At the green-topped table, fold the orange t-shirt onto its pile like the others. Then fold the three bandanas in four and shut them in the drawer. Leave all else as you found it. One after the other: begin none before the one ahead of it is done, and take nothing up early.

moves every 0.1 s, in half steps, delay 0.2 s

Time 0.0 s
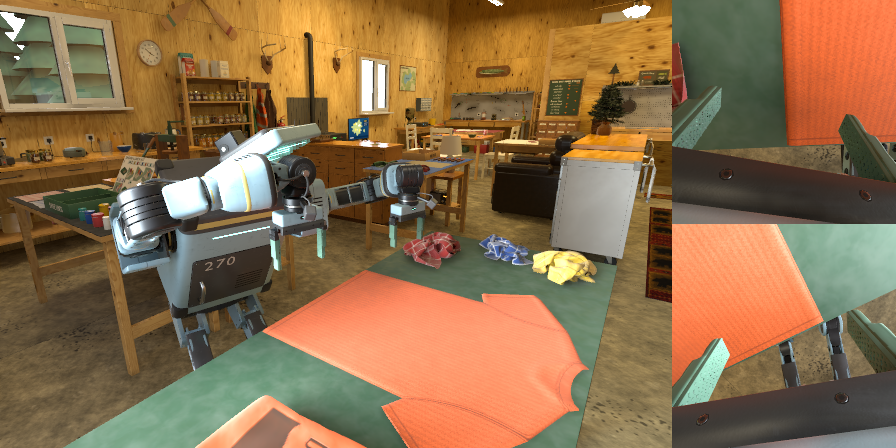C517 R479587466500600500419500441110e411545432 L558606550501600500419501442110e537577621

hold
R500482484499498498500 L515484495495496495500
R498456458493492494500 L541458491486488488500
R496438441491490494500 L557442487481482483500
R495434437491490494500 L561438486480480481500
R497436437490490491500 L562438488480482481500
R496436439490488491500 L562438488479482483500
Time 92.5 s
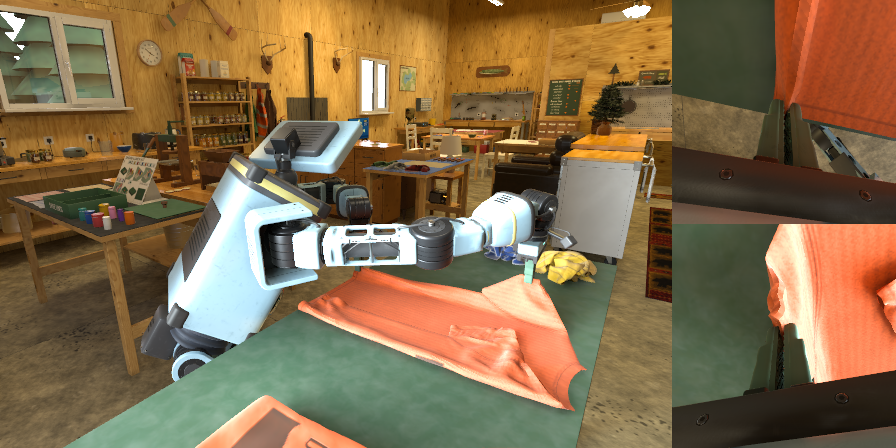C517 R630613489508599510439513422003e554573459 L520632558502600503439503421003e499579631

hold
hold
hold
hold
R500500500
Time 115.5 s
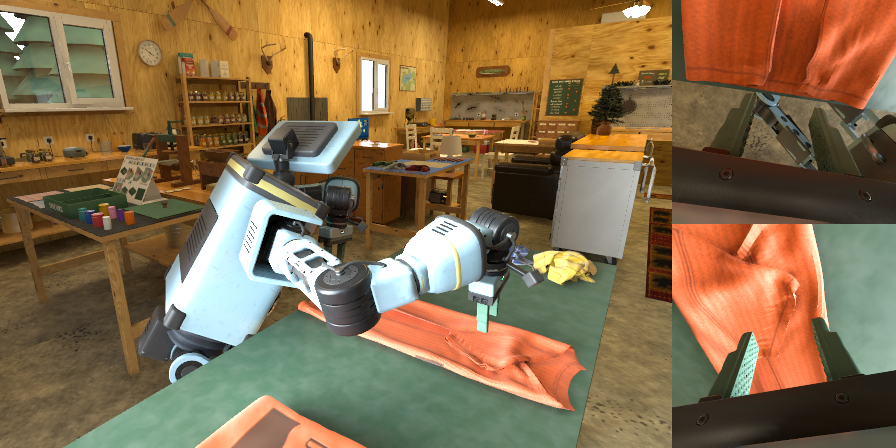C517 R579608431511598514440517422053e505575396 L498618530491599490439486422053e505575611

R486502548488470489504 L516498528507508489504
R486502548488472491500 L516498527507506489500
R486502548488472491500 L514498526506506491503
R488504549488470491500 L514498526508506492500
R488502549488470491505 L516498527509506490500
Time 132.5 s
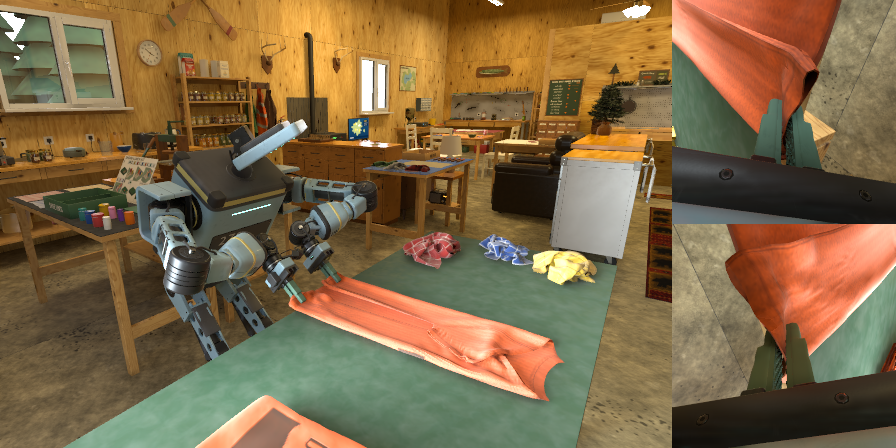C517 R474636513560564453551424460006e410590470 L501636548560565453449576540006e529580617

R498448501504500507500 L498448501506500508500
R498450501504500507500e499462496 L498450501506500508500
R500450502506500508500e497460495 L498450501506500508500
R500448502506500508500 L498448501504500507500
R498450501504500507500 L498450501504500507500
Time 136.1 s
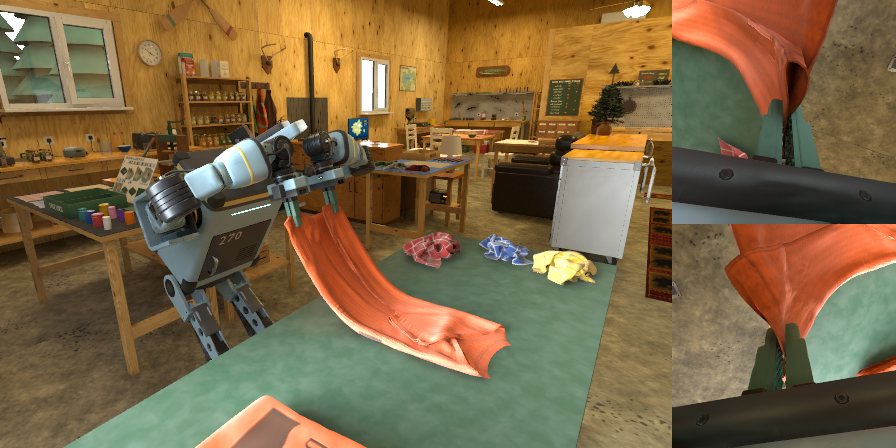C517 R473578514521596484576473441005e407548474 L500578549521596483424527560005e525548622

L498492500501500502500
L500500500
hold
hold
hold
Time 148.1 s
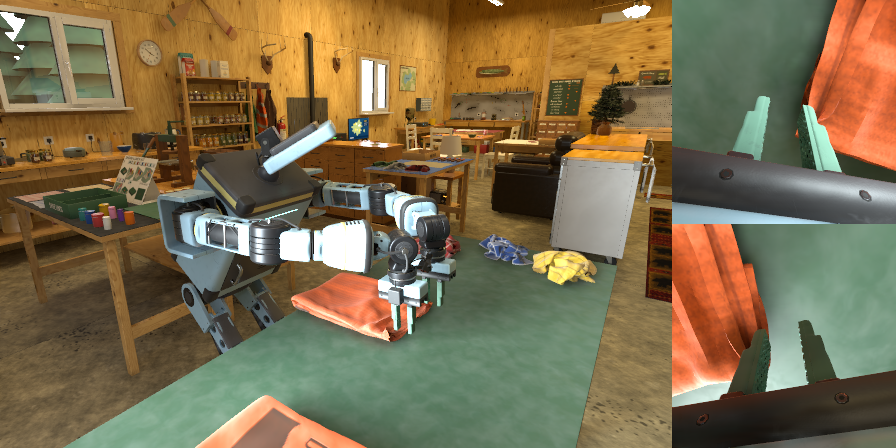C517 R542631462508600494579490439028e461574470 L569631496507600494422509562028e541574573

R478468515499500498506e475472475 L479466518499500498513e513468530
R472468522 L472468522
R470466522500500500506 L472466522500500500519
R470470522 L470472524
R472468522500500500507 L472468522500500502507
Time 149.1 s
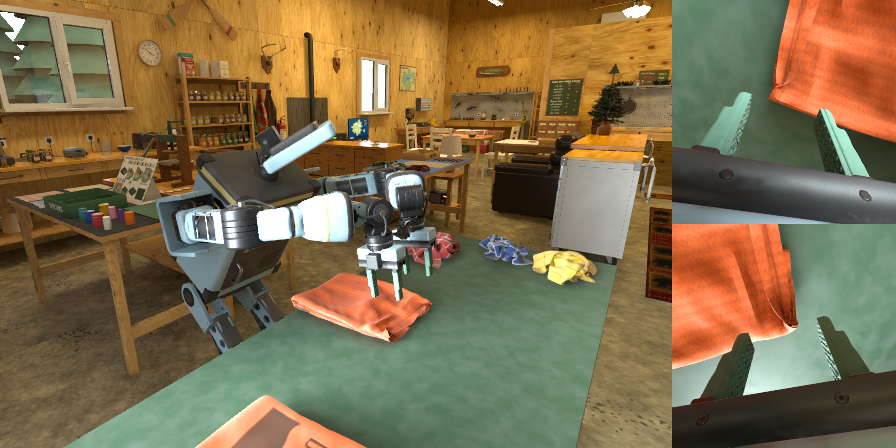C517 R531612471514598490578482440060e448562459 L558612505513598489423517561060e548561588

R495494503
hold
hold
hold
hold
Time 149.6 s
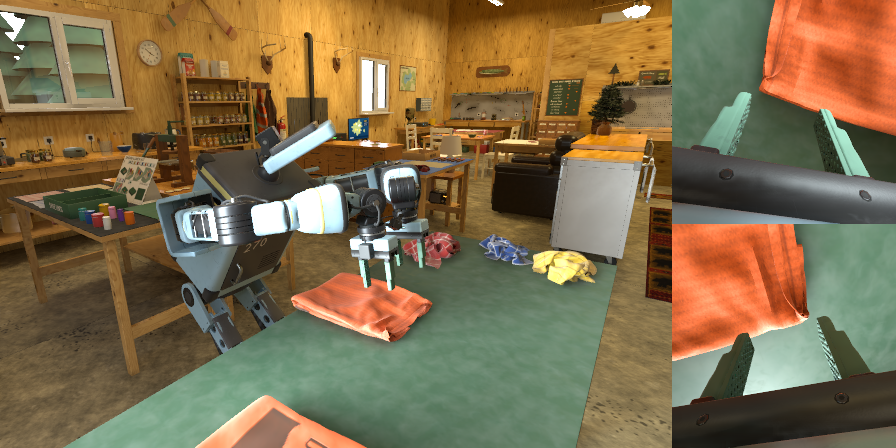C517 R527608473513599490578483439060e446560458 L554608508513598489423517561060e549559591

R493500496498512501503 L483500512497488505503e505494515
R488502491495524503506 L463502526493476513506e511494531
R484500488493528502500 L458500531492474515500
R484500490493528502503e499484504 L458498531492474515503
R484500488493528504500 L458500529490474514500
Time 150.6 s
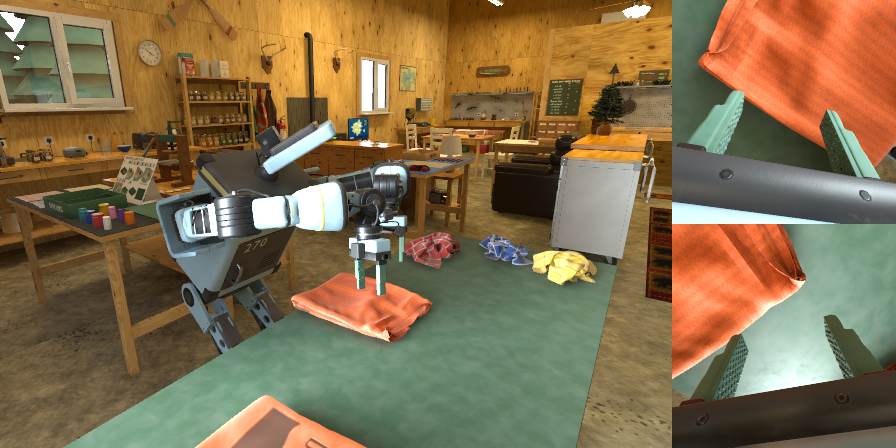C517 R521608469502597478550480416075e446556459 L537608520500598480404506528075e553559605

R488500491491526504500 L452500511494478517500
R490504491488524505500 L447504498497480520500
R491506494488522505500 L445506491497480520500
R490504491488522505500 L445504489497480522500
R489502493488522505500 L445504491497482522500
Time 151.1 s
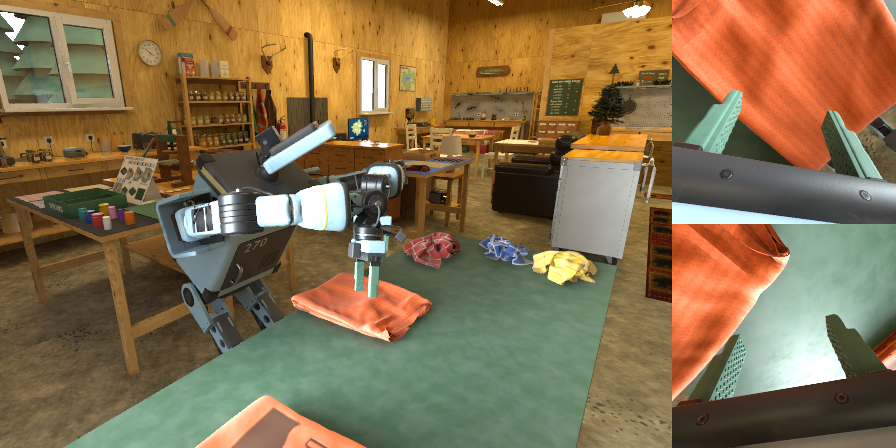C517 R517609466491595469528473408075e448555461 L523609523489595472401490504075e554560610

R491504494488522505500 L445504491495482521500
R491506494488522505500e515494516 L445504489495480521500
R491504494486522505500 L445504491497480520500
R489502493486522505500e514490518 L445504491497480520500
R489504493488522505500e514488520 L445504489497482522500
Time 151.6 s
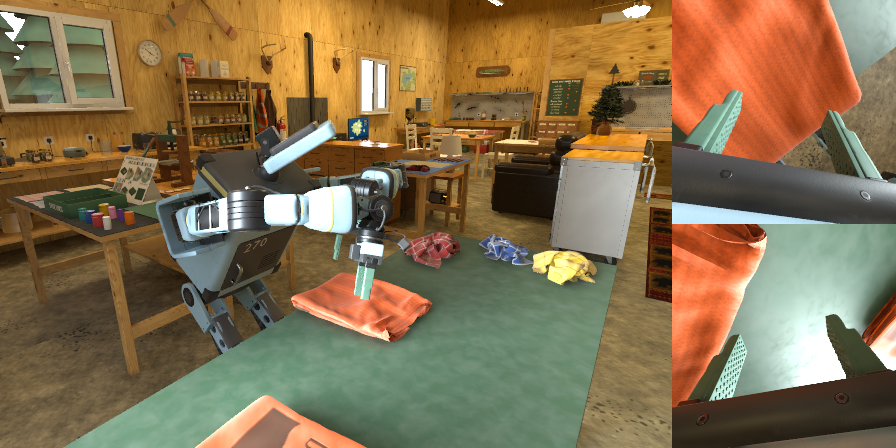C517 R515610465480591462512464407075e451555464 L509610520477591466405472488075e555563608

R489502493489522503500e516488520 L445502489495482521500e501504488
R489504495487522503500 L446504487495480521500e497506485
R482504496481522502500 L443504474497480522500e496510472
R476508498478520499500 L440508459498480524500e494512457
R472508497476520496500e499486506 L438508450498480526500
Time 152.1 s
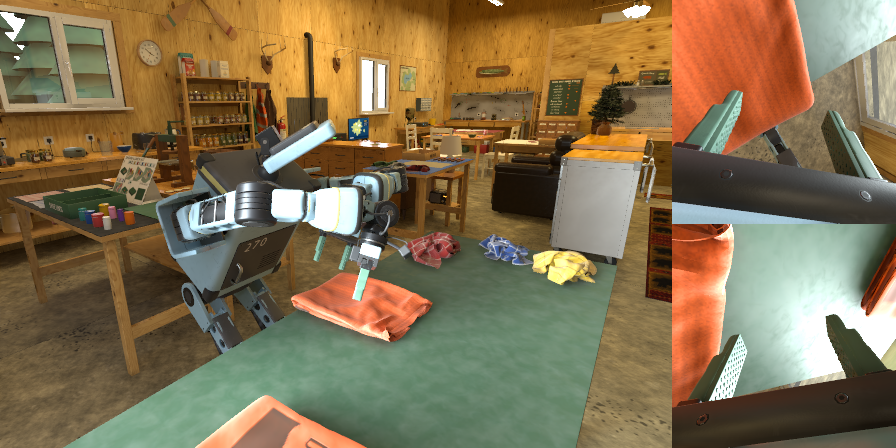C517 R511611463468584457494453412075e455552469 L494611517467584458416453472075e554565605

R472504497474520496500e501474515 L438506450496480526500
R473506502474520496500 L439506453496480526500
R473508502476520496500 L441508453496478526500
R471508499476520496500 L440506451496478526500
R471508499474520496500 L438506450496480524500
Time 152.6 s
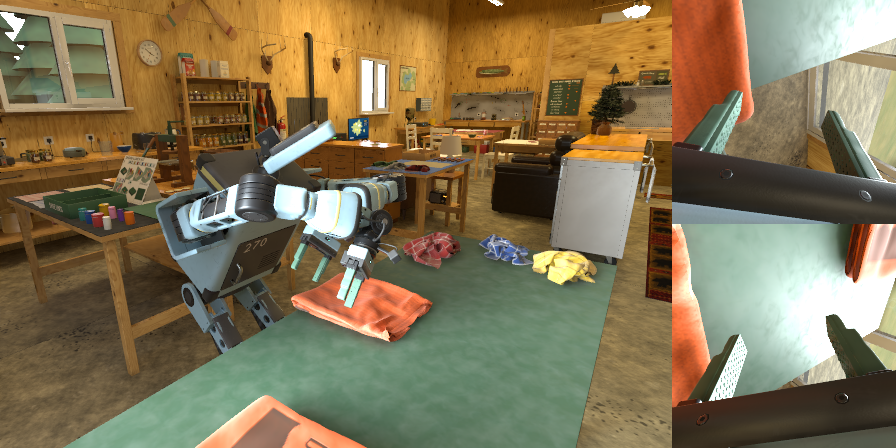C517 R503613463460573444475433431075e456549472 L475613503456572447439432458075e550570589

R471506499474520496500 L440506451496480524500
R473506500478520497500 L445506454496480524500
R484504500486512499500 L466504471498488516500e486524474
hold
hold
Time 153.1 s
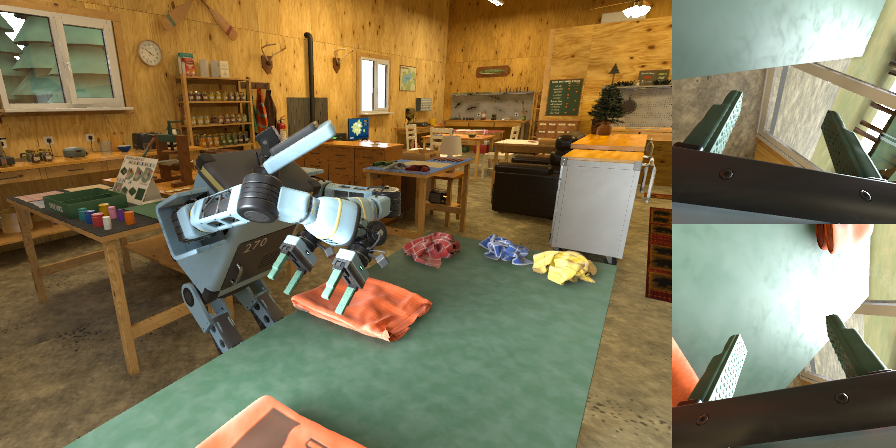C517 R496615463452562438463422451075e457549473 L461615491451562438461421452075e544578578

hold
hold
hold
B499499501
B498497505
B497495511
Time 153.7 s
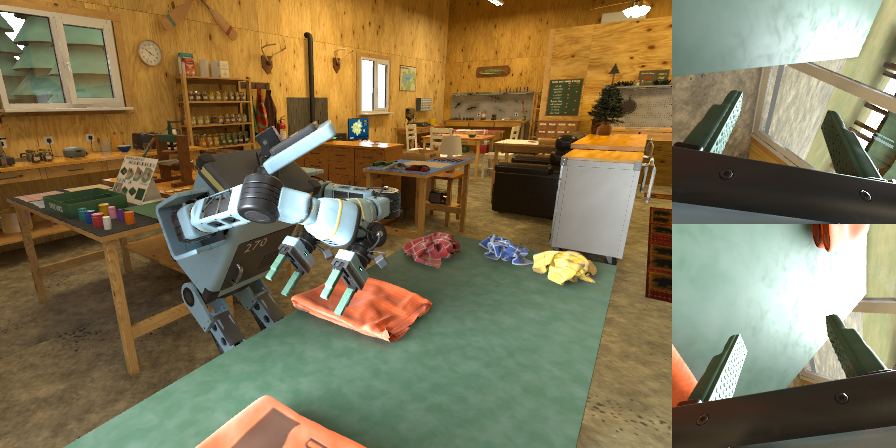C517 R496615463452561437463421452075e457550473 L460615491451561438462421452075e544579577

B496491518
B494488524
B492485529
B491482534
B490480540
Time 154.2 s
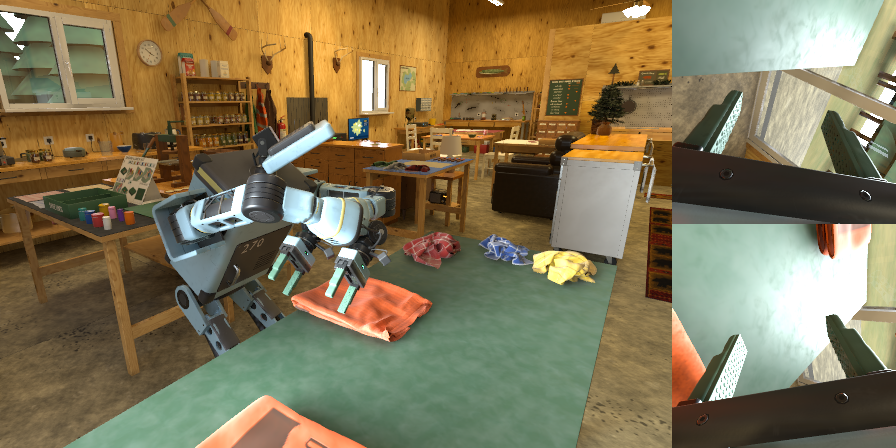C517 R499615466456561434466421449075e459550473 L462615491455561435466421449075e540579581

B489477545
B487475549
B486472554
B486470558
B485468562
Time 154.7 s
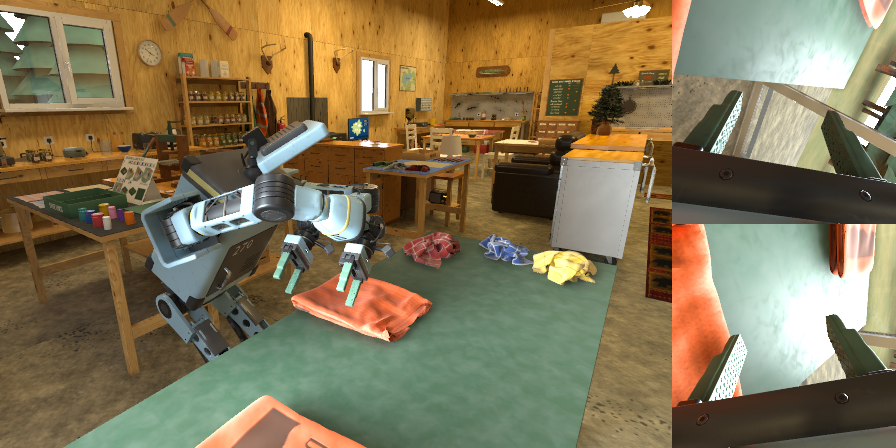C517 R506615474467561428475421444075e465550475 L464615493467561428475421444075e528579594

B484466565
B483465568
B483463571
R500500500 B483462574
B482461575
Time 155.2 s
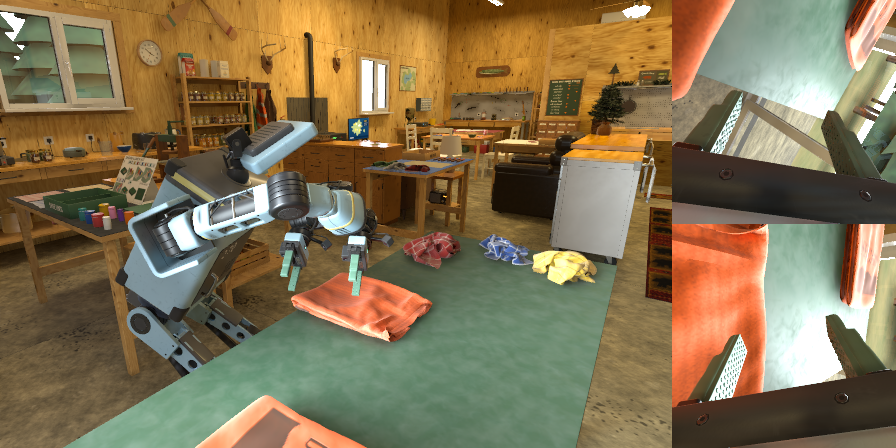C517 R513615490488561422491421439075e474550480 L468614497488561422491421440075e499579613

B482460576
B482460577
B481460578
B481460578
B482460578
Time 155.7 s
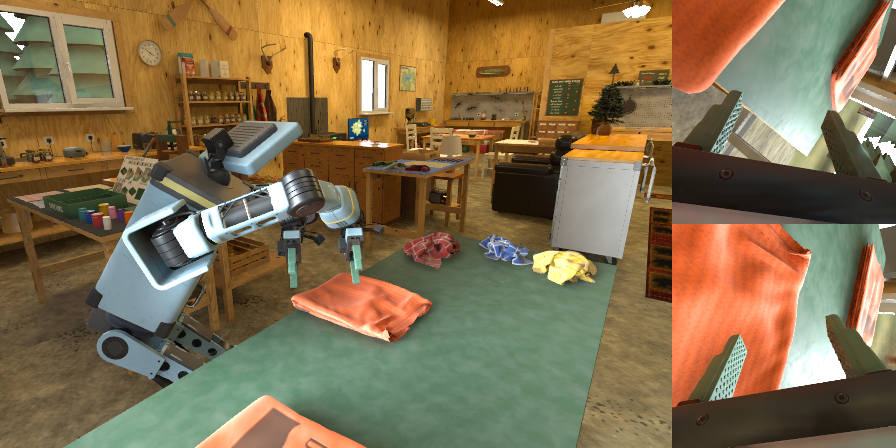C517 R516615507509561422507421439075e480550486 L471615502508561421507421439075e474579621

B482460577
B482461574
B482462573
B483463571
B484465568
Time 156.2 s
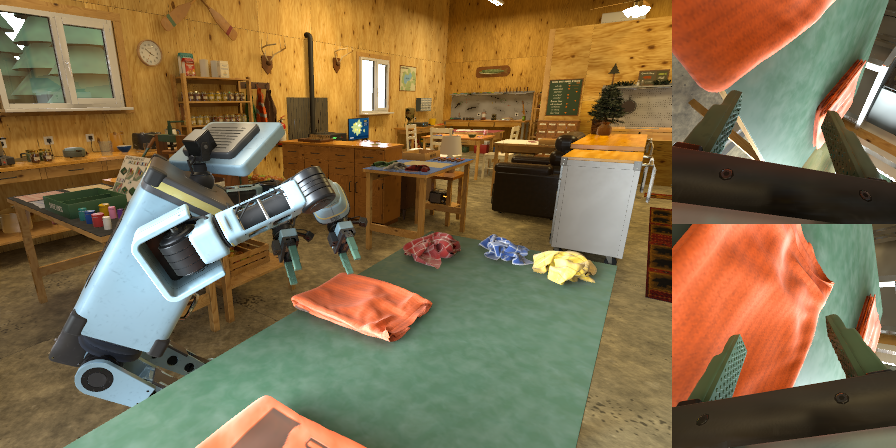C517 R514615526532561428524421444075e486550495 L472615508531561427524421444075e440579623

B484467565
B485468562
B486470557
B487473553
B487475549
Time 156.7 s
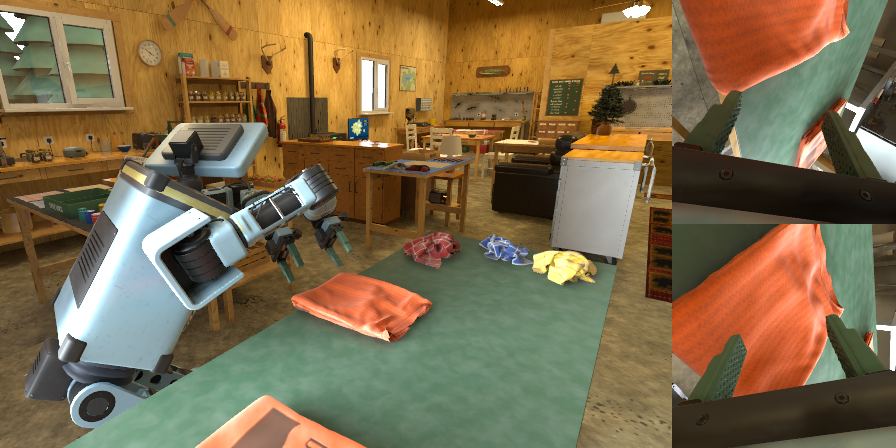C517 R507614541549561438538421452075e488550505 L472615513548561437537421452075e412579616

B488478544
B490480539
B492483534
B493486528
B494489522
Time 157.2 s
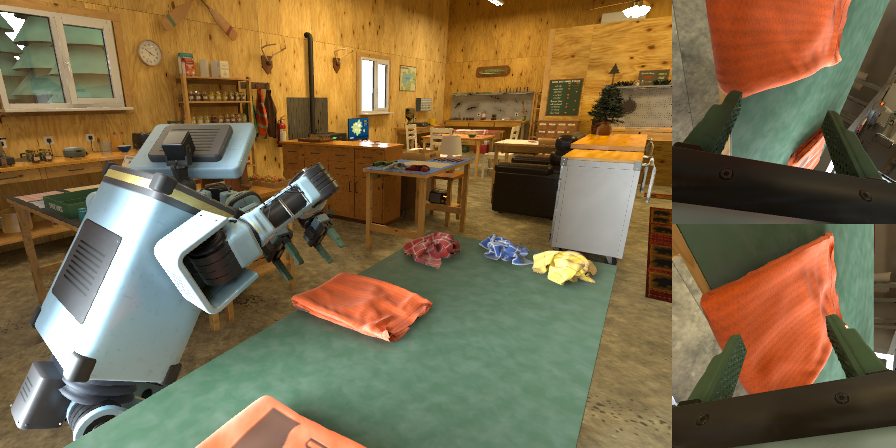C517 R501615550559561448546421459075e488550512 L471615516559561447546421459075e391579605

B495491517
B497494511
hold
hold
hold
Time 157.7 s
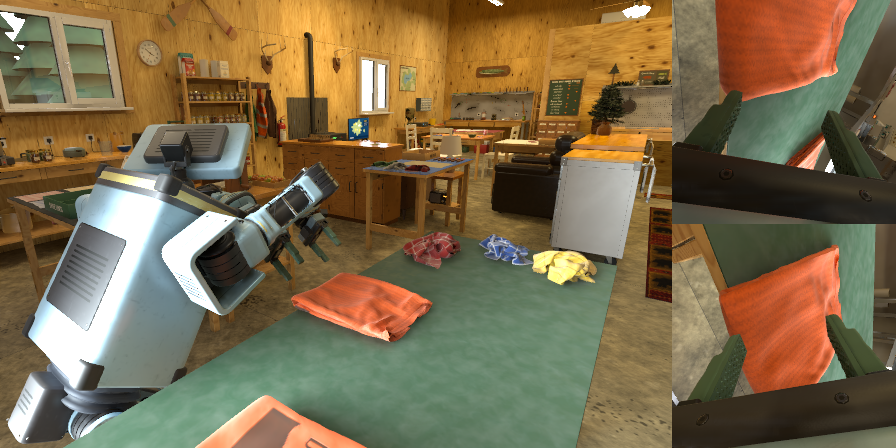C517 R499615553562561451548421462075e488550514 L470615517562561451548421462075e385579602

hold
hold
R499522498 L501522502
R495544497 L503544505500498500500
R495552497 L505552505
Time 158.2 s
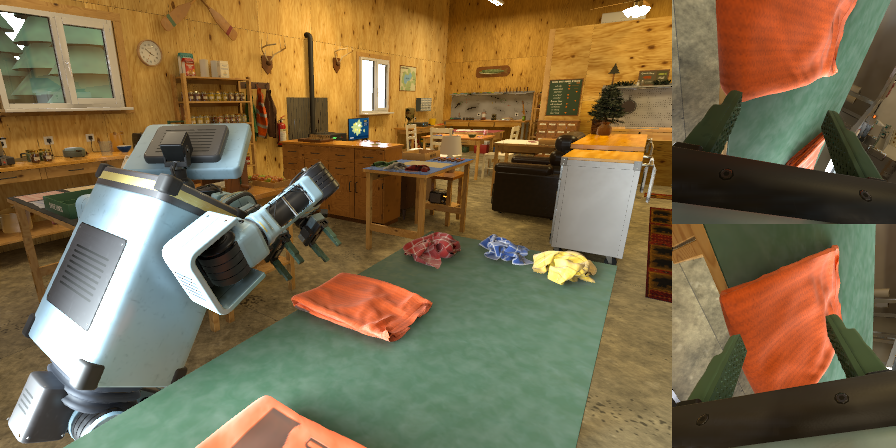C517 R499615553562561451548421462075e488549514 L470615517562561450548421462075e385579602

R495550495 L505550505
R499548496 L503548503e501526496
R500548498 L502546500
R500546500 L502544499
R500544500e496520507 L502544499
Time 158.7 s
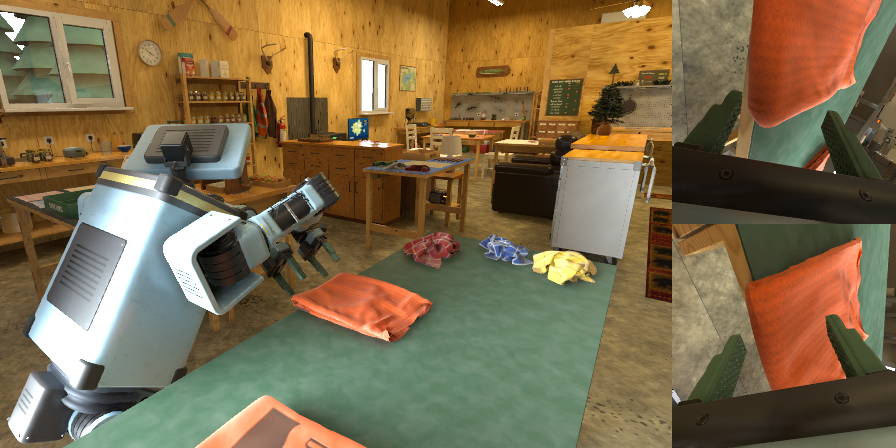C517 R498630552562561451548421462075e489559517 L471630518562561451548421462075e385589601

R502544499 L500546500
R503540497 L502542499
R510526492 L512524493
R520506484 L521506482e522500485
R526496479 L524496479
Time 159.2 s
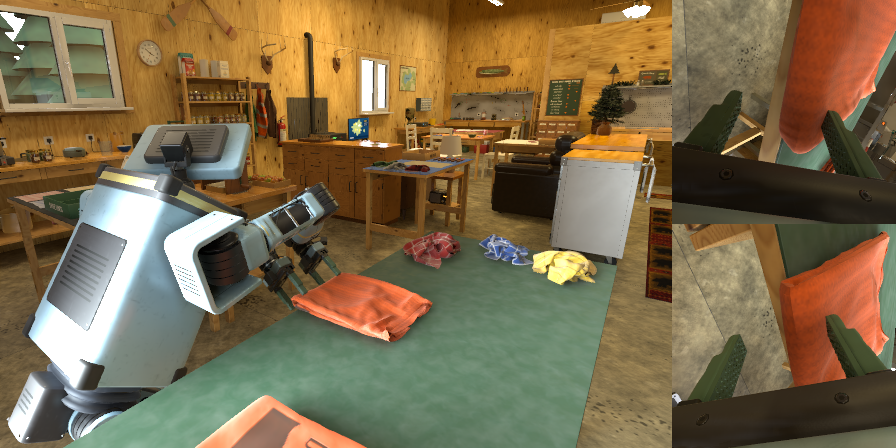C517 R498641551562561451548421462075e488565519 L472641518562561451548421462075e385596600

R525496481 L523496481
R515498489 L515498489
hold
hold
hold
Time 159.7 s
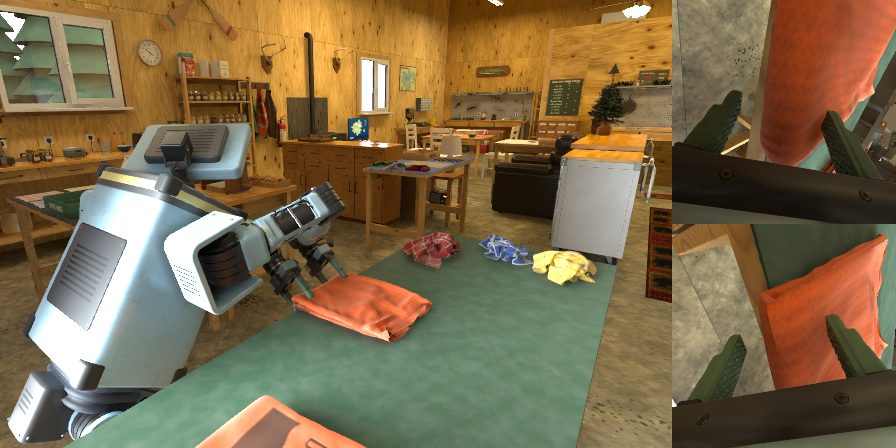C517 R504640547562561451548421462075e493564515 L477640514562561451548421462075e391597596

hold
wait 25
R509496496500500502497 L507494498502498500497
R516490492500498502493 L512490495502498500493
R514488491 L512488493
R508486494500500500495 L507486496500500500495
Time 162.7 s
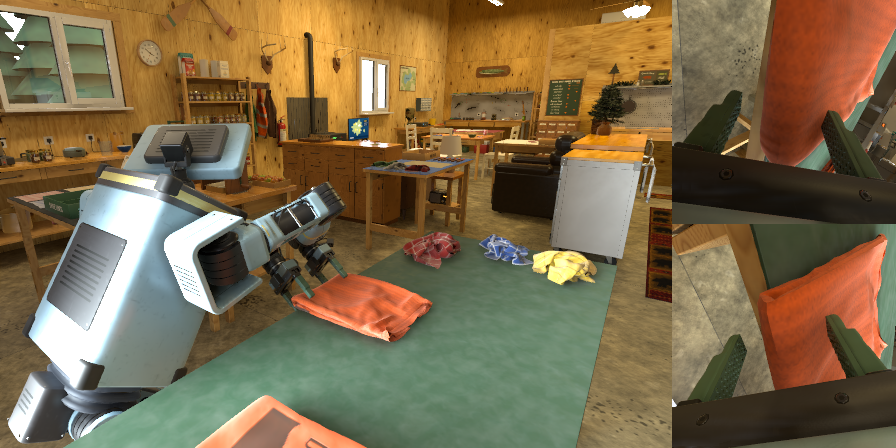C517 R504640547562561451548421462074e493563514 L478640514562562452549421462075e391597595

R502484499 L502484499
R500482500500500500494 L498482500500500500494
R498482501 L498482501
R498482501500500500495 L498484501500500500495
R498486500e496486499 L498486501
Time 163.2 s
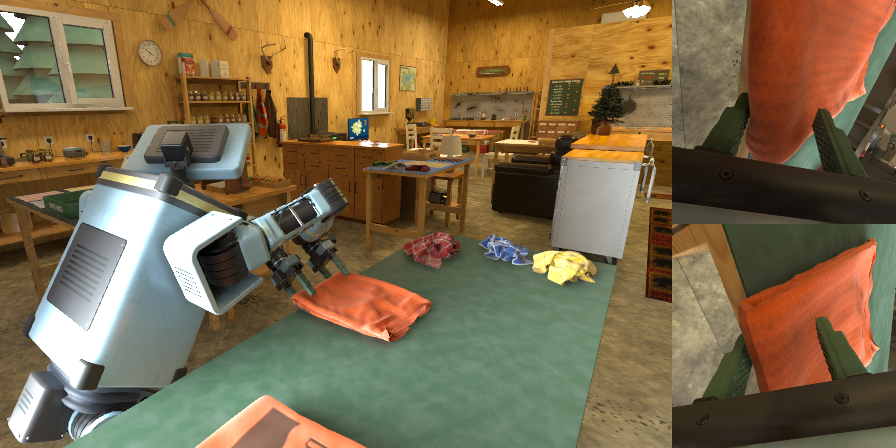C517 R506635546562562452549421462057e495560512 L479635512562562452549421462057e393594595

R500488498500500500493 L500488500500500500493
R505494497 L505494495
R510502494500500500490 L508502492500500500490e510496492
R510508494 L508506494
R505510497500500500489 L505508497500500500490
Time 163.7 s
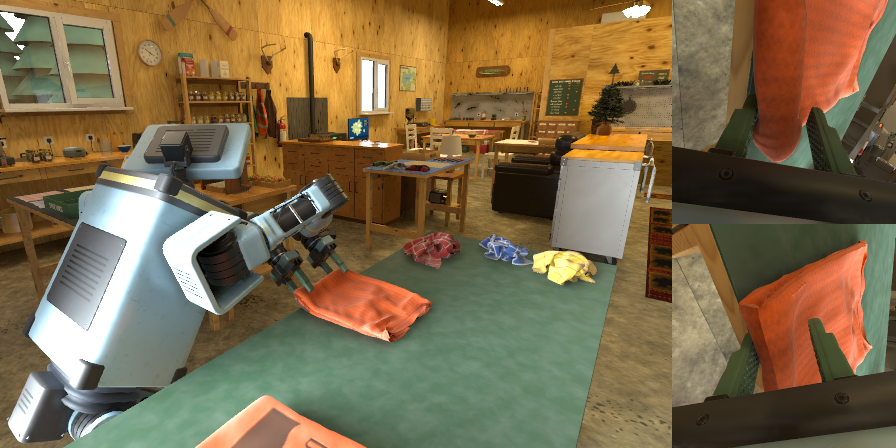C517 R506632545562562452549421462038e495557511 L480632512562562452549421462038e394592594

R498510500 L500510500
R495508503500500500490 L497510503500500500490
R495508505500500500490 L495510505500500500490
R495508505500500500493 L495510505500500500492
R495508505500500500493 L495508505500500500492
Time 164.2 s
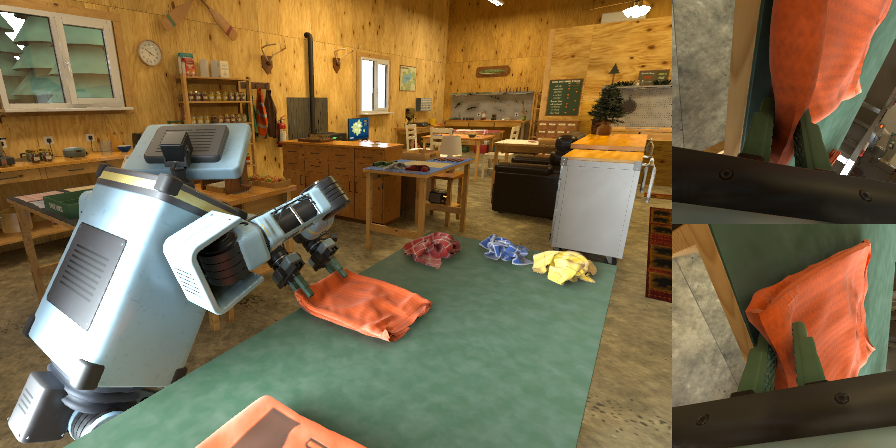C517 R507635545562562452549421463014e495559511 L480634512562562452549421462015e394593594

R495506505 L495506503500500500494
hold
L498502501
R500502500
hold
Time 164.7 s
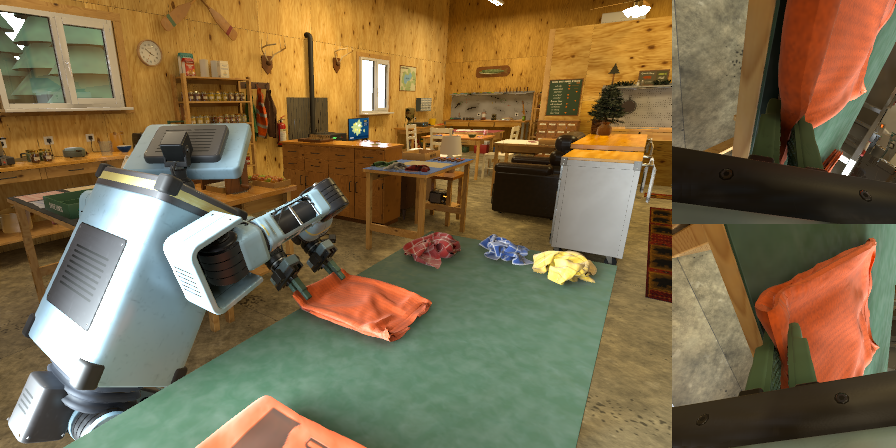C517 R506636546562562452549421463008e494560513 L479636513562562452549421462008e392594595

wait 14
R500498500 L500498500
R498490501503502503500 L500490498501500502500
R496478501507502506500 L500478498504502507500
R498470500506500508500 L500470498506502510500
R500466500506500510500 L500466500508500510500e518448492
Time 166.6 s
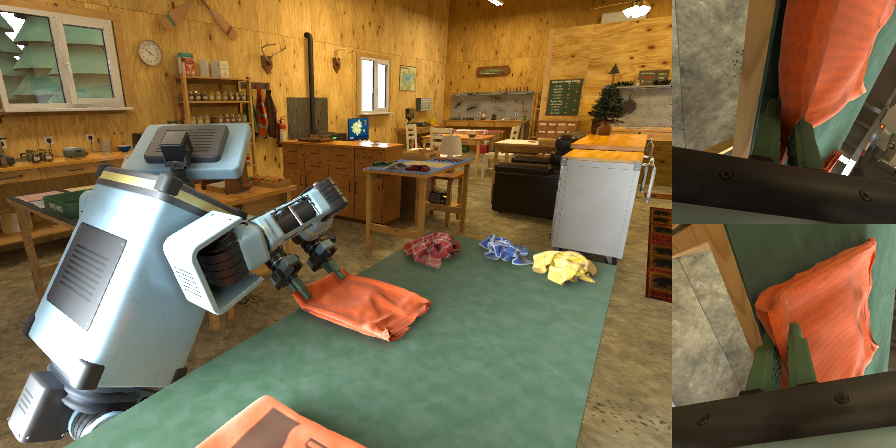C517 R505635546561563452550423461008e495559511 L479635513561563452550422461008e393591594

R500466502508500510500 L500466500508500508500e516448492
R500466500508500510500 L500466500508500510500
R500466500508500510500 L500466500508500510500
R500468500506500508500e508474477 L498468500506500510500
R500480500503500505500e501480488 L498480500505502505500
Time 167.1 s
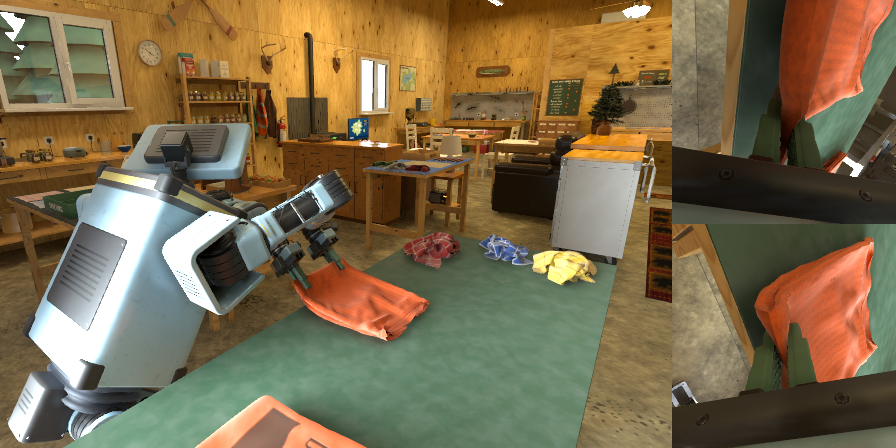C517 R505626546555572457556430456008e499552504 L479626513555571457556430456008e397579592

Re501496496
hold
hold
hold
hold
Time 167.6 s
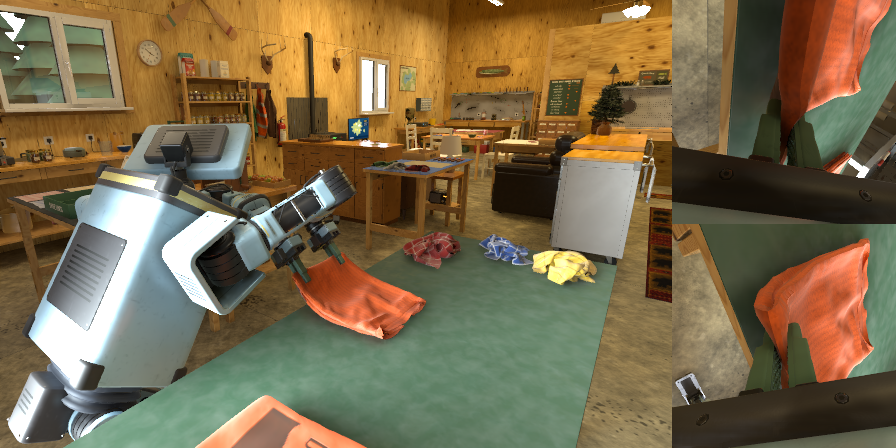C517 R505622546553574459559433454008e499550503 L479622513553574459558433454008e398576592

R500498500 L500498500
R500492500e507504496 L500492500e500512500
R500480500502500500500e514508491 L500480500e499522498
R500470502e514504491 L502470500e497516495
R500460502e513496491 L502460500e496506493
R500452500e508488492 L500452500e496496491
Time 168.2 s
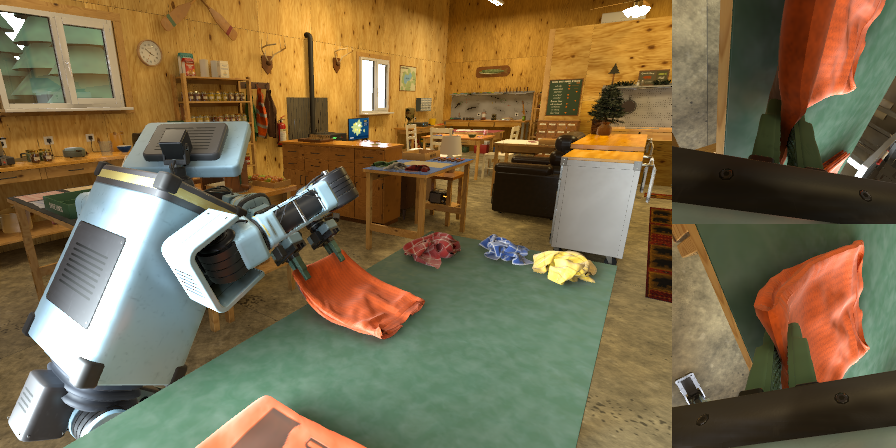C517 R505619546553575459558433454008e501551502 L479619513553574459558433454008e398579592

R500446500500500498500e506484491 L498448500e496488491
R500452500e504480493 L498454500e496482491
R500454500e501476494 L500454500e496476491
R500456500e499474494 L500456500502500499500e496474491
R500460500e499474496 L500460500e496474491
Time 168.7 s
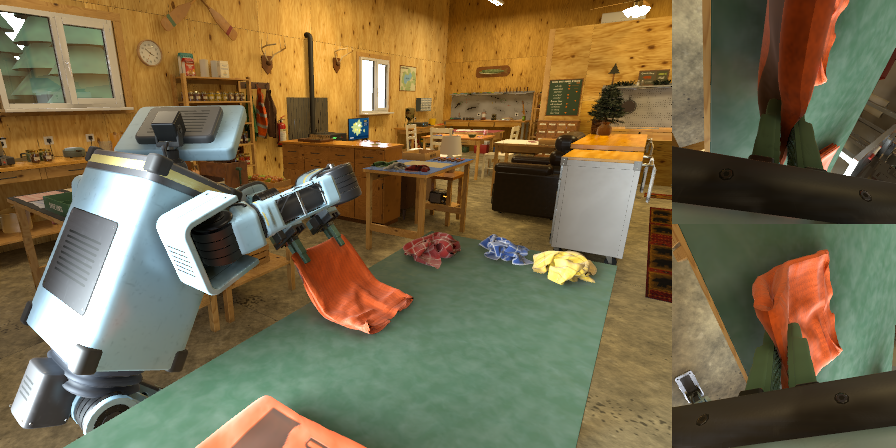C517 R505605546553574459558433453008e503547499 L479606513553574459558433454008e396577590

R500462500e497474495 L500462498e494474490
R500454500502500500500e498472493 L500456498e495470488
R500454500e496468493 L500456500e493468488
R500456500e491464496 L500456500e491466487
R500454502500500498500e489460495 L500454500e491464487
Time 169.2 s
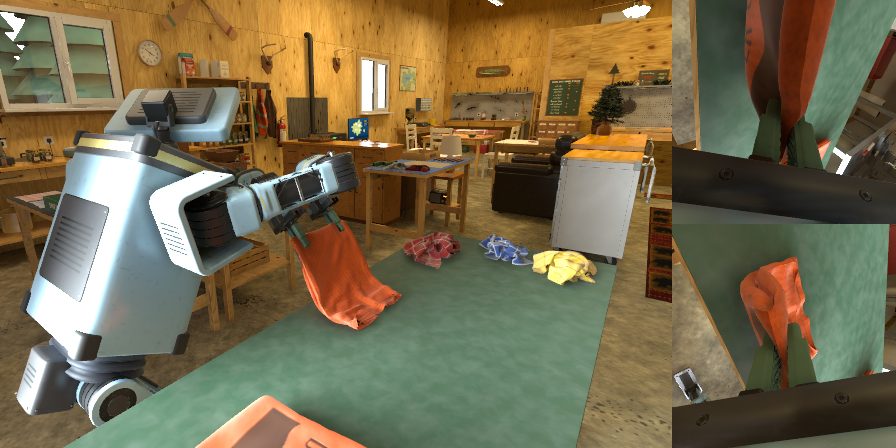C517 R505592546553575460558434453008e502538497 L479592513553574460558433453008e395567586

R500456502e487462495 L498458500e491466486
R498462500e487466495 L499462498e489468485
R498462500e485468492 L500462498e488466483
R500460500e483466492 L500460500e486466480
R500462500e480470491 L500462500e484466480
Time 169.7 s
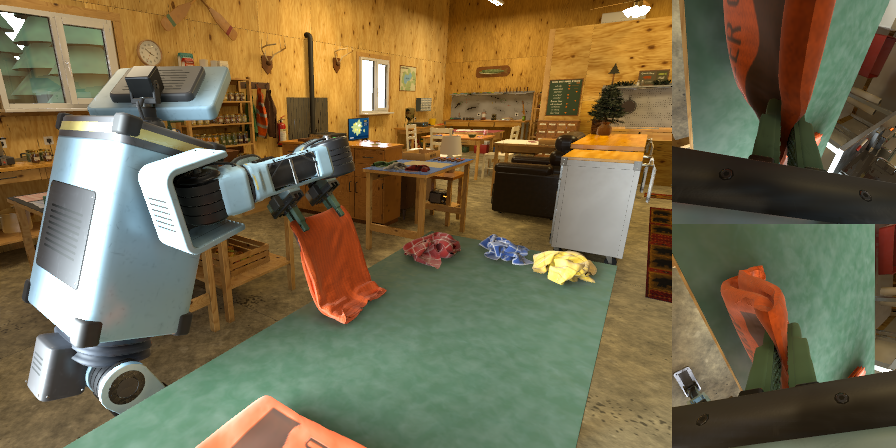C517 R505581546554574460557433453008e499529496 L479582513553574460558433453008e392560583

R498466500e478474490 L498464500e483470475
R498470500e473478492 L498468500e480474473
R500480500500498502500e467482492 L500478500e479478468
Re470492495 L500490500498500501500e480492471
R500508500498500501500 L500502500e490512481
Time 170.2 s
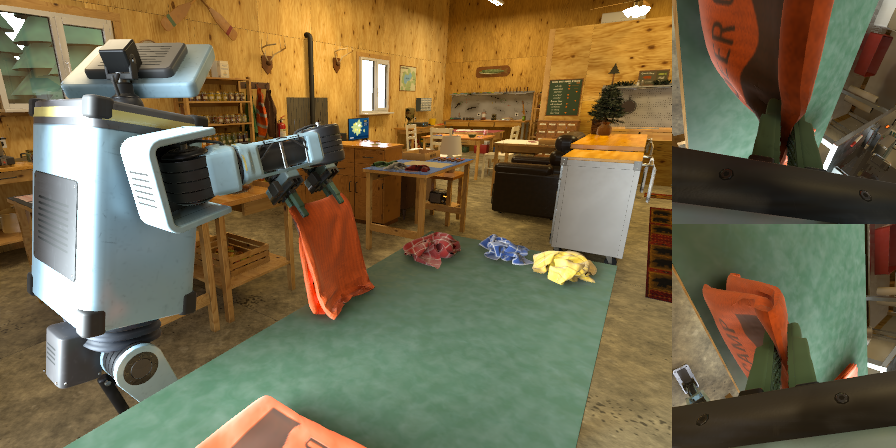C517 R505571546553574460557433453008e493521494 L479572513553574460558433453008e388551577

R500514500 L500510502498498501500
hold
hold
hold
hold
